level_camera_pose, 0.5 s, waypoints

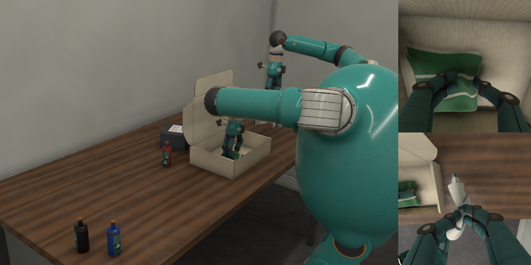R 327 481 1640, 0 100 0, 60 0 80, 0, tips 0 -13 146, 12 4 147, -12 3 147. L 159 675 1451, 0 100 -1, 60 0 80, 25, tips 0 22 146, 12 -20 147, -12 -20 147. Base. Camera 704, 1 38 93, 100 -3 0
R582620660500600500560500580000t500500500i500500500m500500500 L540669613500600499560500580025t500500500i500500500m500500500 B500500500

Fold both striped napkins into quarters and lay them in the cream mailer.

Rt500511496i500492497m500491496 L540669613500600500560500580027m500499500
